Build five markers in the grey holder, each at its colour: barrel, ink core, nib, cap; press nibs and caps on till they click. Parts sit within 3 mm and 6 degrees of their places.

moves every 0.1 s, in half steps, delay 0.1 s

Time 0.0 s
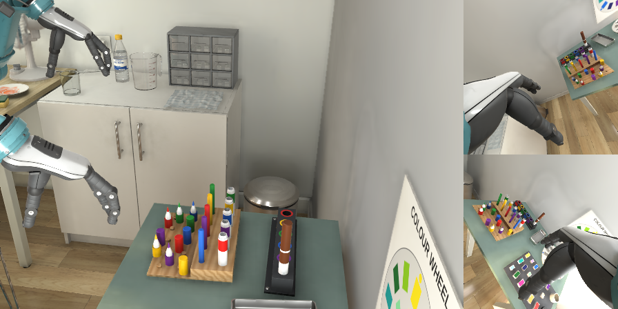C527 R442601386500600500598500521096t515488623i521606624m504606625e359564339 L416577489500600500402500479096t515512623i521394624m504394625e350582509

hold
B503501501
B511505503
B523510506
B534514510
B542518513
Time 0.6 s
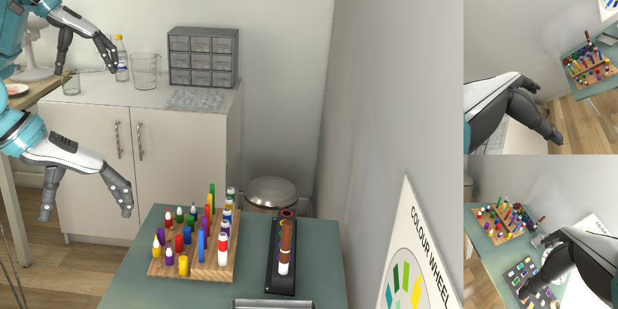C527 R451601394500600500597500523096t515488623i521606624m504606625e369564346 L423576496500600500403500477096t515512623i521394624m504394625e357582515

B549521514
B554523515
B557524517
B557525517
B555524516
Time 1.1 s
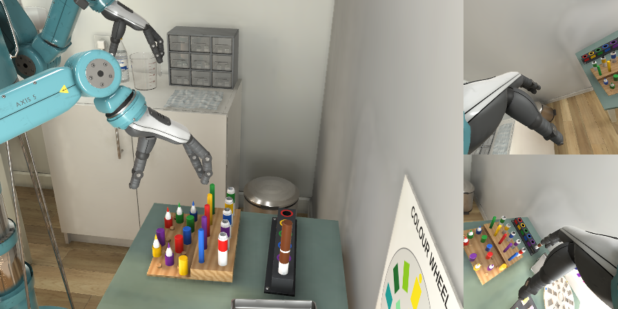C527 R481601422500600500596500529096t515488623i521606624m504606625e402564368 L447577522500600500404500471096t515512623i521394624m504394625e380582536

B551522515
B546520514
B538517511
B529512508
B518507506
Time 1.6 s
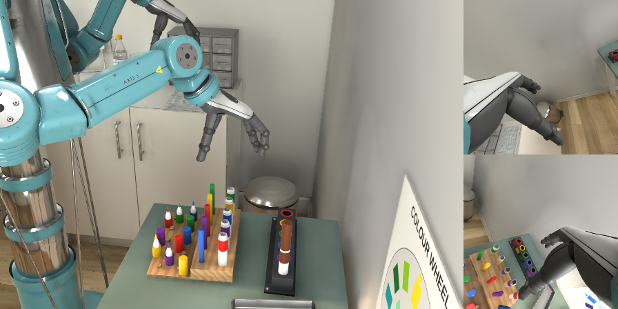C527 R502601444500600500594500533096t515488623i521606624m504606625e424564385 L463577543500600500406500467096t515512623i521394624m504394625e394582552

B507503503
hold
hold
hold
hold
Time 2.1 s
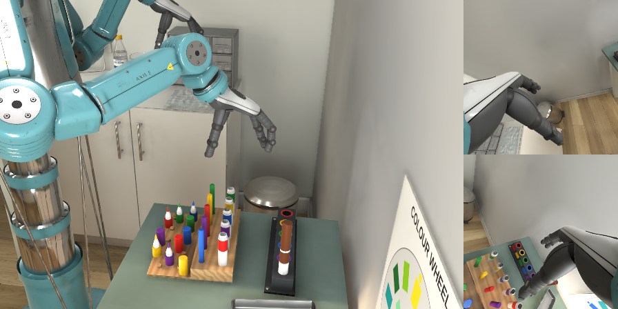C527 R504601446500600500594500534096t515488623i521606624m504606625e429564389 L464576545500600500406500466096t515512623i521394624m504394625e397582556

hold
hold
Ri501500500m501500500
Ri502500500
Rm502500500
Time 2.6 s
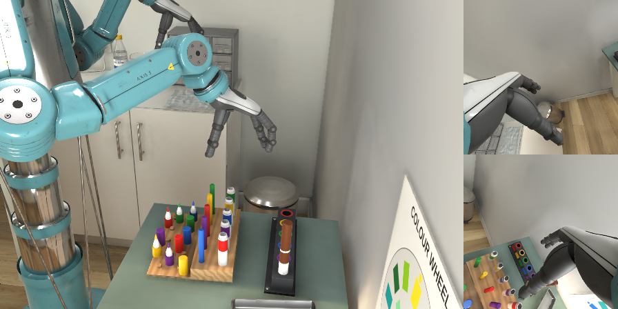C527 R504601447500600500594500534096t515488623i522605624m505606625e429564389 L465577545500600500406500466096t515512623i521394624m504394625e397582556

hold
Ri501500500
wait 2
R496522500500498500500t500502501i500495501m500498500
R491546499500496500500t500507501i500489501m500492500
R485572498500492500500t500512501i500486501m500488500
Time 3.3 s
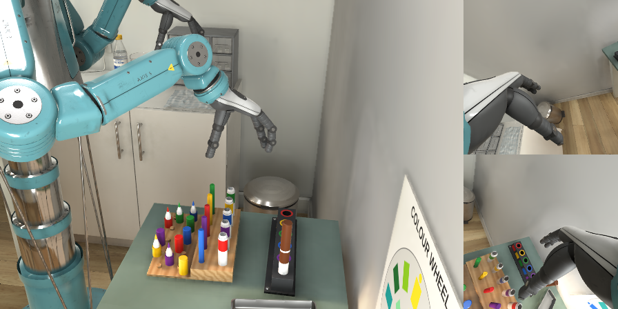C527 R504604447500600500594500535096t515489623i524602625m506605625e427565389 L465577545500600500406500466096t515512623i521394624m504394625e397582556

R482588498500490500500t500513501i500488500m500488500
R482590498500490500500t500510501i500489500m500488500
R484578499500492500500t500505499i500489500m500488500
R489556498500494500500t500503498i500489500m500488500
R494536498t500507499i500489500m500488500
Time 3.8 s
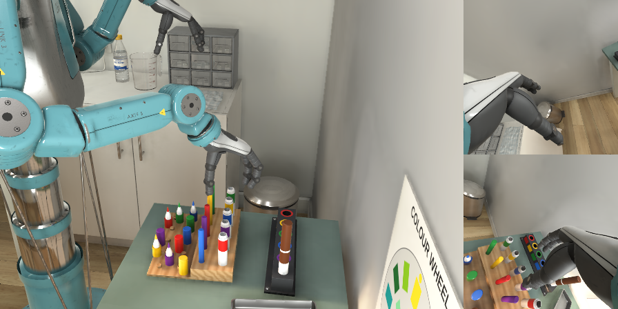C527 R500625446500600500591500542066t515504625i524583626m506586625e421569391 L465577545500600500406500466096t515512623i521394624m504394625e397582556

R496516500t500510500i500488500m500488500
Rt500511500i500495500m500489500
R500500500t500511500i500495500m500495500
Rt500510500m500496500
Rt500502499i500496499m500498499
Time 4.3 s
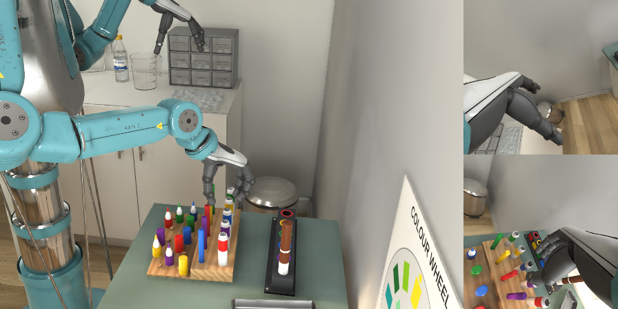C527 R499628446500600500590500543041t515516625i524571626m506571625e420570392 L465577545500600500406500466096t515512623i521394624m504394625e397582556

Rt501513497i499492498m500491497
R500502500t500503500i501500500m500499500
R500512500t500509499i500497500m500497500
R500526500t501517496i499493498m500494498
R500538500t500500501i500501500m500501500
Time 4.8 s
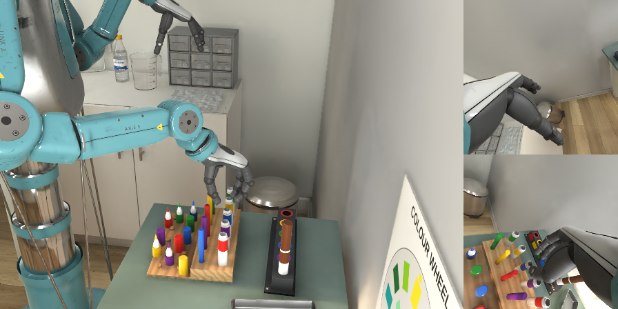C527 R499630446500600500590500543024t516527623i524566625m506567624e420570393 L465577545500600500406500466096t515512623i521394624m504394625e397582556

R502542501t499494502i500505501m500504501
R502534501
R500522500
R498512499t500498500
hold
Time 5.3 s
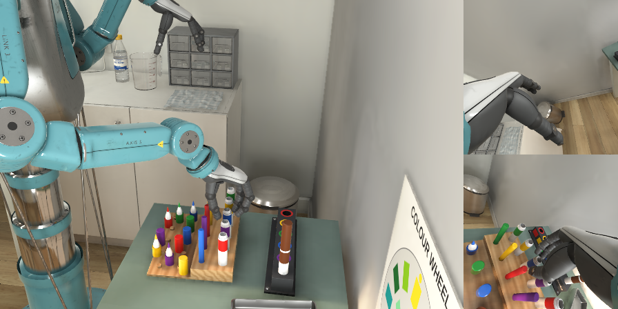C527 R499638446500600500590500543029t515525625i523569625m506569625e420573395 L465577545500600500406500466096t515512623i521394624m504394625e397582556

hold
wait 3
Rt500506500i500494500m500495500
Rt500512500i500489500m500490500
Ri500489500m500489500
Rt501505499i500497499m500498499
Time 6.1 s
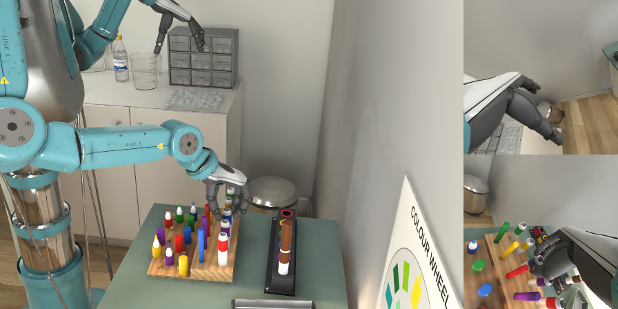C527 R499639446500600500590500543013t515533625i524561626m506561625e420573395 L465577545500600500406500466096t515512623i521394624m504394625e397582556

Rt501510496i499495498m500497498
Rt502517494i499493497m500495497
R500488500t502515495
R500470500i499491497m500493497
R503446499500502500500t502514495
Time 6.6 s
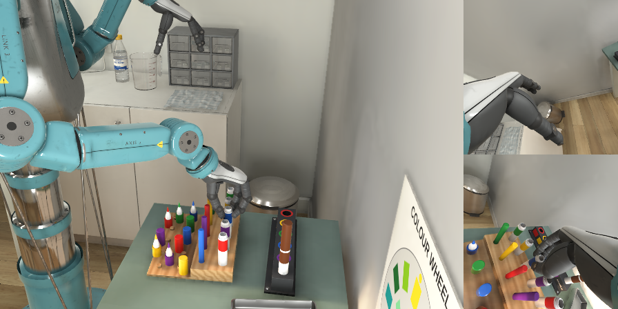C527 R499636446500600500590500543010t515535624i524560625m506561624e420572394 L465577545500600500406500466096t515512623i521394624m504394625e397582556

R507422500500506500500i498491497m500492497
R520414494500508500500t502515495i498491497
R537426490500506500500
R557450484500506500500t502516494i498490497m499492497
R577478475500508500500
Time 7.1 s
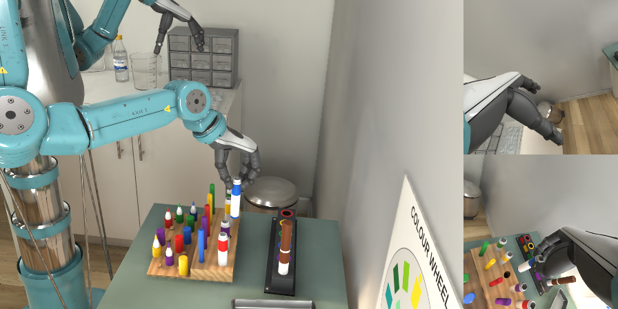C527 R505618444500600500592500538010t515535624i524560625m507560624e424568391 L465577545500600500406500466096t515512623i521394624m504394625e397582556

R588502473500510500500
R588522473500508500500
R576538477500506500500
R557548484499506497500
R535546489499504497500
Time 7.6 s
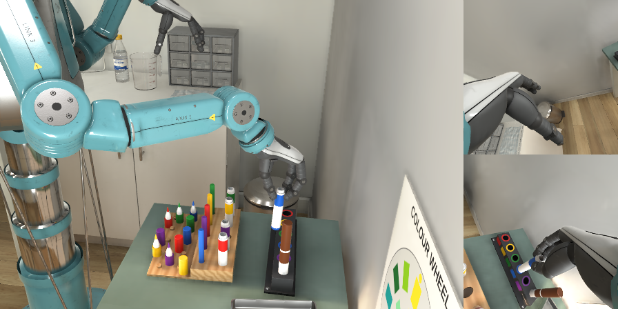C527 R528624437499600500595500531009t515536623i524560625m506560625e439568400 L465577545500600500406500466096t515512623i521394624m504394625e397582556

R515538495
R504524498
hold
hold
hold
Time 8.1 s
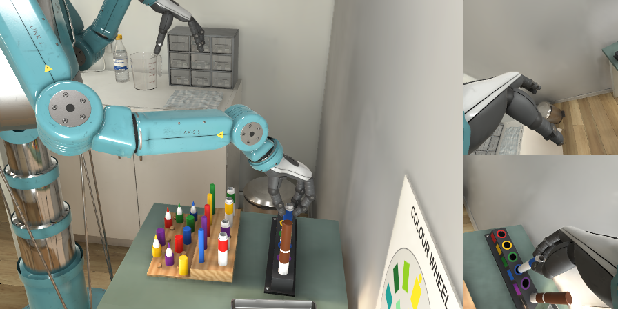C527 R530629436500600500595500530009t515536623i524560625m506560625e440569403 L465577545500600500406500466096t515512623i521394624m504394625e397582556

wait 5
R500502500
R502506501
R502510504
R501510503
R500510500
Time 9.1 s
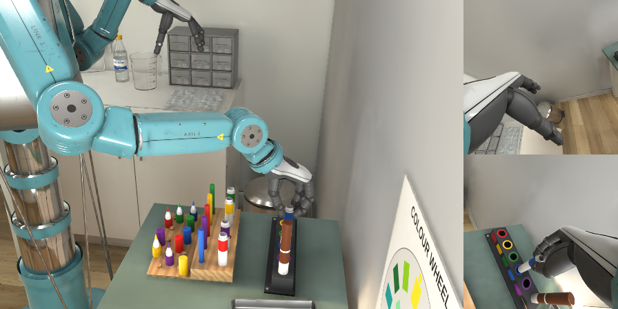C527 R530631437500600500595500530009t515536623i524560625m506560625e440569404 L465577545500600500406500466096t515512623i521394624m504394625e397582556

R500512500
R500512500
R500510500500502500500
R500510500i497490496
R498512499
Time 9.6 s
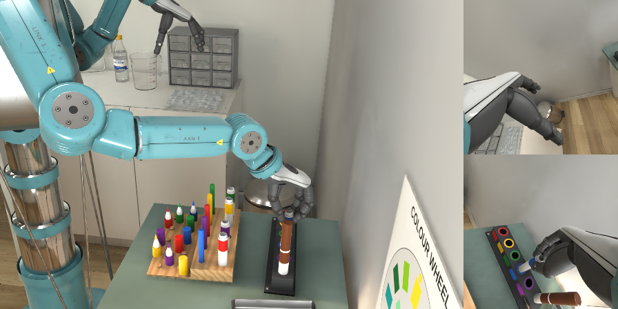C527 R530634437500600500596500529009t515536623i524560625m506560625e440570405 L465577545500600500406500466096t515512623i521394624m504394625e397582556

R498512499
R498512499
R498510499
R498510499
R498512499
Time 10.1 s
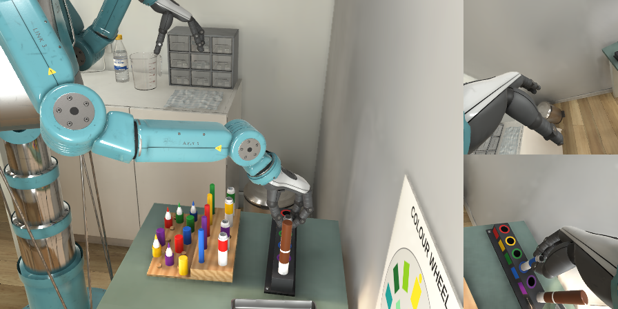C527 R529636436500600500596500529010t515535624i523560625m506560625e440571406 L465577545500600500406500466096t515512623i521394624m504394625e397582556

R498512499
R500512500
R500510500
hold
R498502499
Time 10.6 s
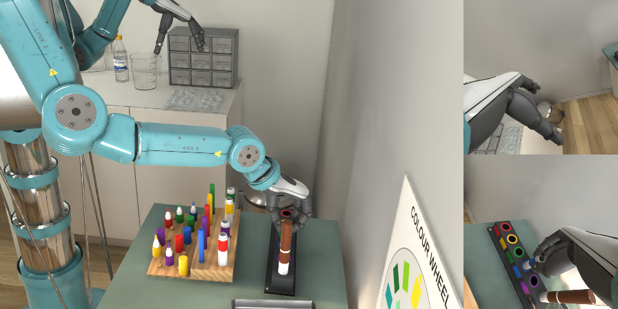C527 R529639436500600500596500529010t515535624i523560625m506560624e440572407 L465577545500600500406500466096t515512623i521394624m504394625e397582556

hold
hold
R500500500t501508497i499495498m500496498
Rt500499500i500499500m500499500
Ri500501500m500501500
Rt500499500i500502500m500502500
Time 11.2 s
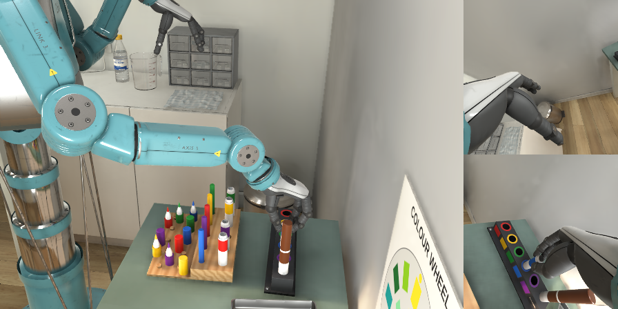C527 R529639436500600500596500529011t515534624i523560625m506560624e440572407 L465577545500600500406500466096t515512623i521394624m504394625e397582556

Rt500499500i500502500m500503500
Rt500498500i500503500m500503500
R500496500m500503500
R498478499500498500500t500494500i500506500m500506500
R496456500500496500500t500494500
R478438501500494500500i500504500m501504501
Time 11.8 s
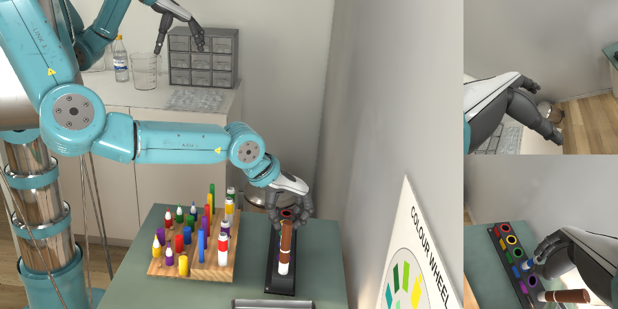C527 R529634436500600500595500531025t515528624i524567625m506567624e440570404 L465577545500600500406500466096t515512623i521394624m504394625e397582556

R459434498500492500500t500497501
R431454497500490500500i500501500
R409482497500490500500
R401510497501490503500
R406530495501490503500
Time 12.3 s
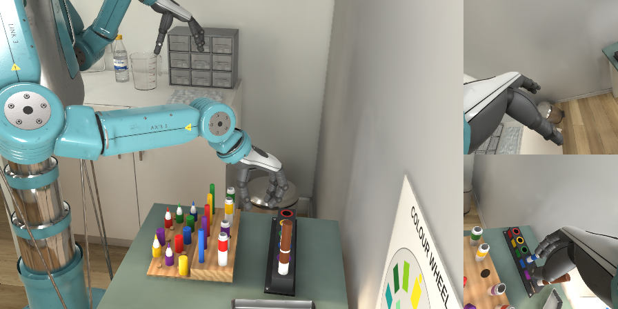C527 R509626436500600500592500539029t514525625i524569625m507569625e426566390 L465577545500600500406500466096t515512623i521394624m504394625e397582556

R427548496500492500500
R452558498500494500500
R477552500
R493538500
R500520500
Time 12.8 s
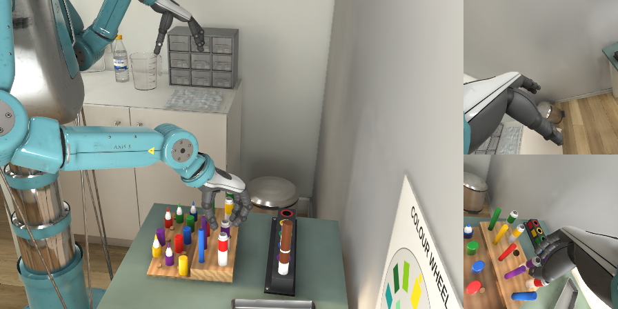C527 R498638435500600500590500543029t514525625i524569625m507569625e417568389 L465577545500600500406500466096t515512623i521394624m504394625e397582556

R500506500
hold
hold
Rt501507500i500495500m500494500
Rt501512500i500489500m500488500
Rt500507500i500488500
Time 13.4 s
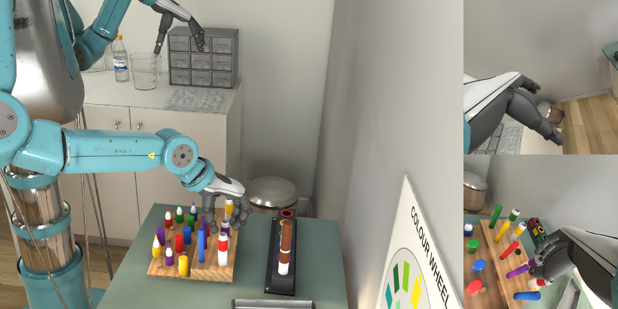C527 R498639435500600500590500543024t515528625i524567625m507566626e417568389 L465577545500600500406500466096t515512623i521394624m504394625e397582556

Rt500506500i500495500m500494500
Rt500505499m500498499
Rt501513495i499497498m499496497
Rt502520493i499493497m499492496
Rt502519493i498491497m499491496
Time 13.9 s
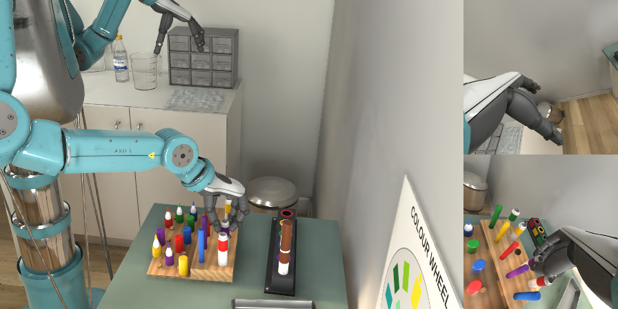C527 R498639435500600500590500543011t515534624i524561625m506560625e417568389 L465577545500600500406500466096t515512623i521394624m504394625e397582556

R500490500m500490496
R500470500t501515494i498492497m500492496
R503446499500504500500t501512496i499493498m500493497
R508424498500508500500
R519416496500512500500t501513496i499494498
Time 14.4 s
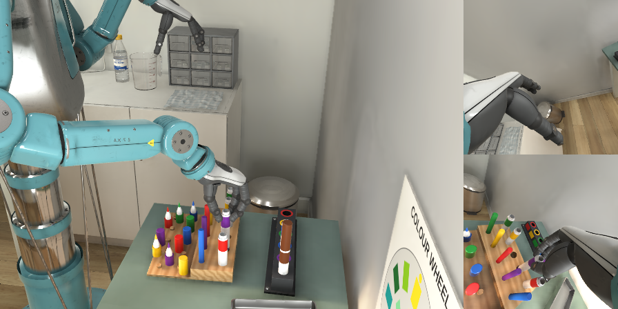C527 R499628435500600500592500540010t516535624i524560625m507559625e417565386 L465577545500600500406500466096t515512623i521394624m504394625e397582556

R537424490500512500500
R557448484500512500500t501514495
R575476479500512500500
R586504476500514500500
R589524475500514500500t501515495i499493498
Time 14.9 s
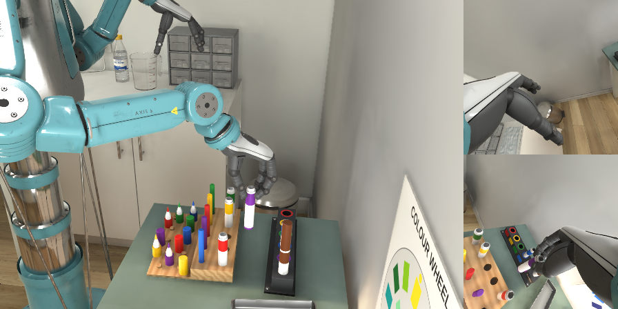C527 R515617430500600500596500529010t516535624i524560625m507560625e428564389 L465577545500600500406500466096t515512623i521394624m504394625e397582556

R577538480500512500500t501517494i498492497m499492496
R556548486500510500500t501519493i498491497m499491496
R534546491
R515538495
R503524499499502497500t501516495i499492498m500492497
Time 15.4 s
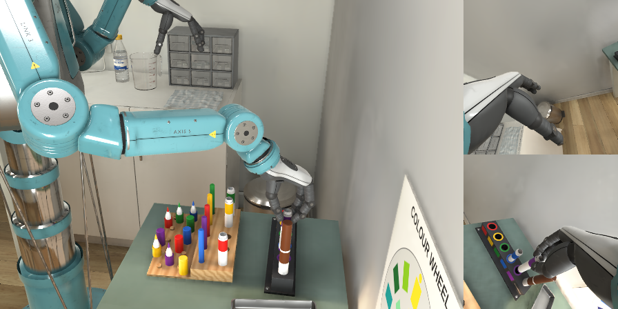C527 R528628427499600500598501522010t515535624i523560625m506559625e437567398 L465577545500600500406500466096t515512623i521394624m504394625e397582556

R500512500t501513496i499494498m500494497
R498504499
hold
hold
R502504501
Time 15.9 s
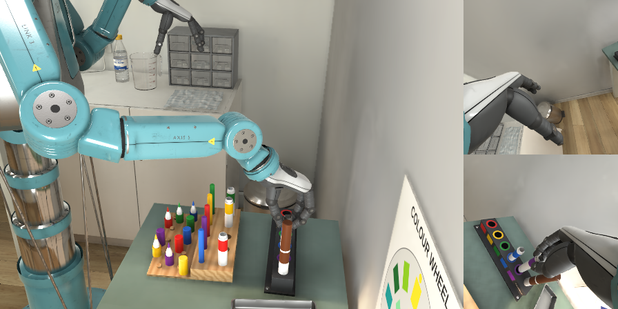C527 R528629427501600500598500521010t515535624i524560625m506560625e437568399 L465577545500600500406500466096t515512623i521394624m504394625e397582556

R502508501
hold
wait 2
R499500502
R498500503
R496502502
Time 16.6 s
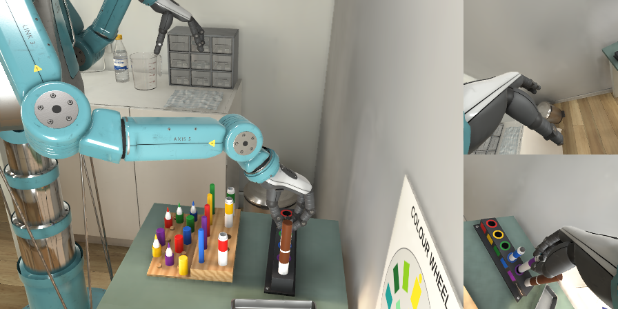C527 R528630427501600500598499521010t515535624i524560625m506560625e437569399 L465577545500600500406500466096t515512623i521394624m504394625e397582556

R497504501
R500508500
R501510498
R500510500
R500512500
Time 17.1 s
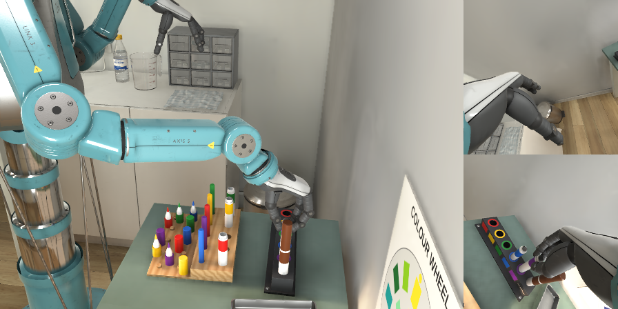C527 R528632427500600500598500521010t515535624i524560625m506560625e437569400 L465577545500600500406500466096t515512623i521394624m504394625e397582556

R500512500
R500512500
R500512500
R498512499
R498512499
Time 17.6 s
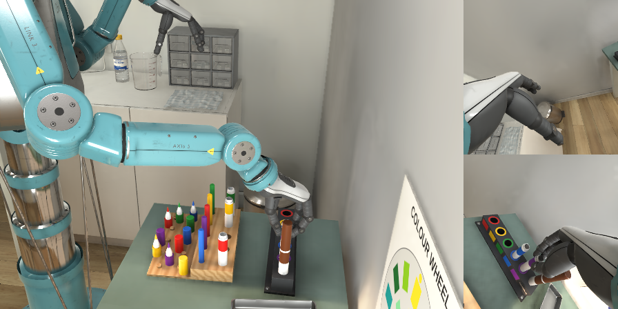C527 R528635427500600500598500521010t515535624i524560625m506560625e437570401 L465577545500600500406500466096t515512623i521394624m504394625e397582556

R499512497
R501512498
R500512500
R500510500
R500508500
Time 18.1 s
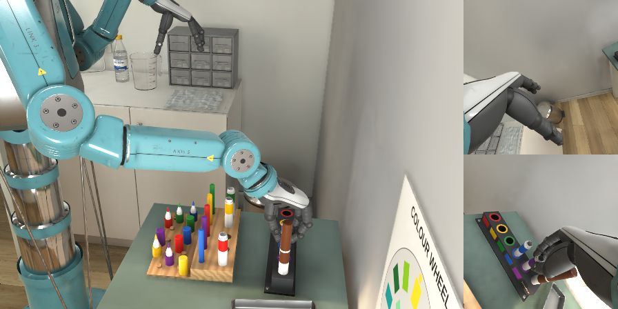C527 R528638427501600500598500521010t515535624i524560625m506560625e437571403 L465577545500600500406500466096t515512623i521394624m504394625e397582556

hold
hold
R500500500t501512496m500494498
Rt500506498i500497499m500497499
Rt500499500i500501500m500501500
Rt500499500
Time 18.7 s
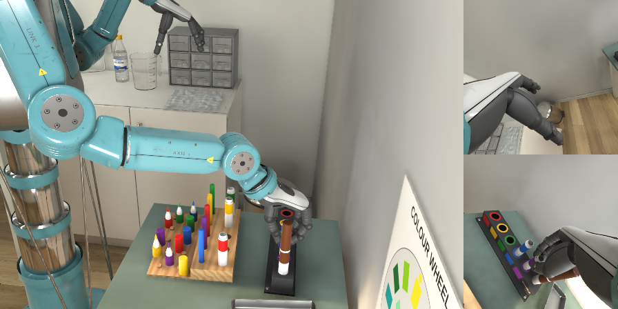C527 R528639427501600500598499521011t515534624i524560625m506560625e437571403 L465577545500600500406500466096t515512623i521394624m504394625e397582556

R500500500t500499500i500502500m500502500
Rt500498500i500502500m500502500
Rt500497500i500504500m500504500
Rt500497500
Rt500497500i500501500m500502500
hold
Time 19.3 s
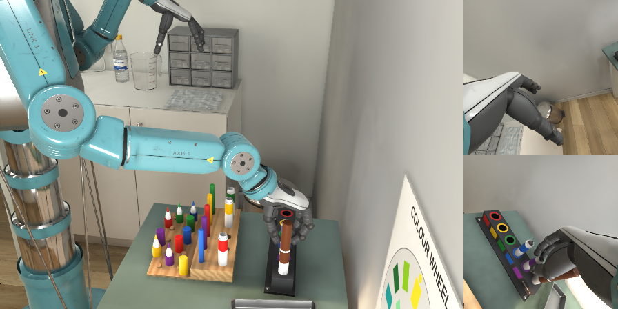C527 R528639427501600500598500521020t515530624i524565625m506565625e437571403 L465577545500600500406500466096t515512623i521394624m504394625e397582556

R500496500t500497500i500501500m500502500
R500480500500498500500t500495500i500504500m500504500
R496458500500496500500
R481440497500492500500i500503500
R460434496499488502500m500501500
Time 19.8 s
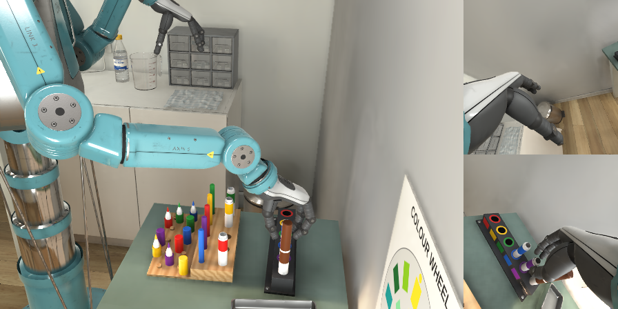C527 R528634427501600500597499523028t515525624i524568625m506568625e437569400 L465577545500600500406500466096t515512623i521394624m504394625e397582556

R435452495501484503500
R412480494502482501500
R401508492502482501500
R404528494502484501500
R426546494500486500500
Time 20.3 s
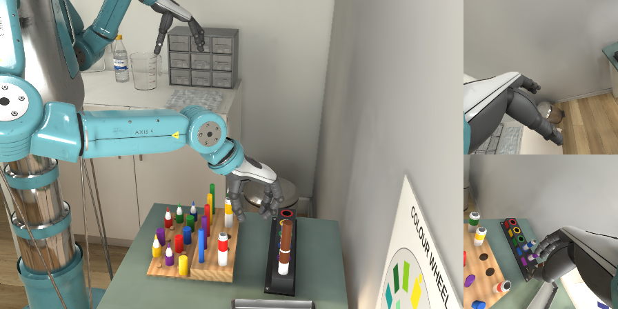C527 R509625425500600500593500536030t515524624i524569625m506569625e423562385 L465577545500600500406500466096t515512623i521394624m504394625e397582556

R451558495499490502500
R477552500
R493538500
R500520500
hold
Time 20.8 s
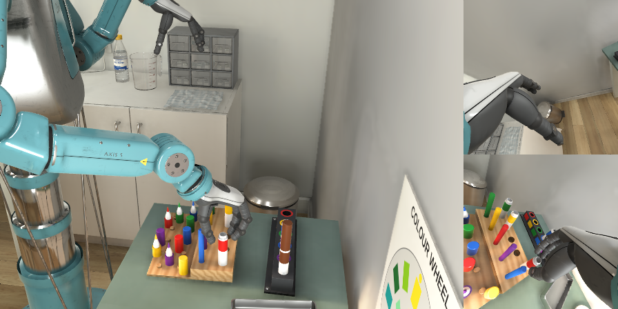C527 R497637425500600500590500543030t515524624i524569625m506569625e416562384 L465577545500600500406500466096t515512623i521394624m504394625e397582556

hold
hold
Rt501505500i500495500m500495500
Rt501511500i500490500m500490500
Rt500510500
Rt500505499i499498499m500498499
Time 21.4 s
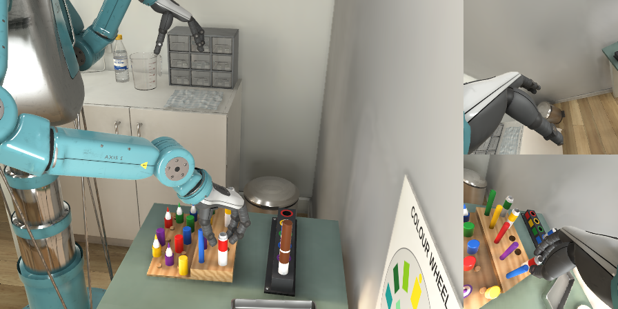C527 R497638425499600500590501543017t515530624i524563626m506563625e416563384 L465577545500600500406500466096t515512623i521394624m504394625e397582556

Rt501511497i499496499m500496498
Rt502518493i498493497m499493496
R500490500i499491497m499491497
R500470500i499490497
R502444501500502500500t501514495m500491497
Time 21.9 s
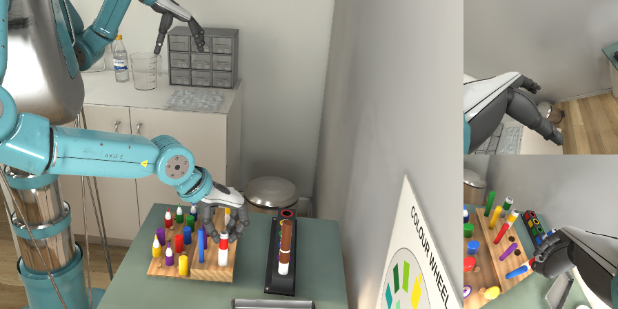C527 R497636425500600500590500543010t516536623i524561625m506561625e416562383 L465577545500600500406500466096t515512623i521394624m504394625e397582556

R506420506500504500500
R514410518500506500500i498492497
R526416530500508500500
R541434544500510500500
R553456559500510500500
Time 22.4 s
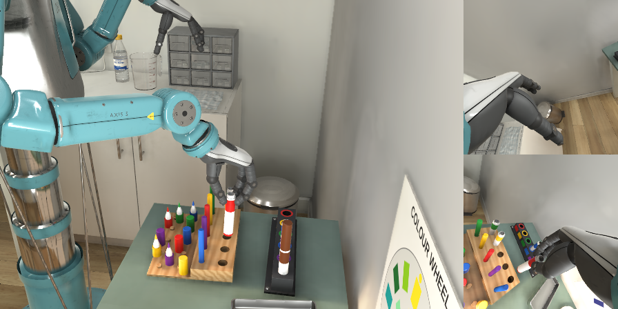C527 R501616429500600500593500538010t516535623i524560625m506560625e418557380 L465577545500600500406500466096t515512623i521394624m504394625e397582556

R561476572500508500500
R565494577500508500500
R567506578500510500500
R566516579501510498500
R564524578501510498500
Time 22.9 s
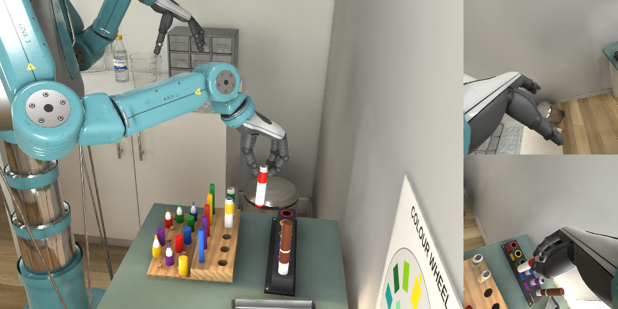C527 R518613449499600500596501529010t516536623i524560625m506560625e435567397 L465577545500600500406500466096t515512623i521394624m504394625e397582556

R564534575501510498500
R556544566501508498500
R542554550500506500500
R527556531
R513546513499502497500
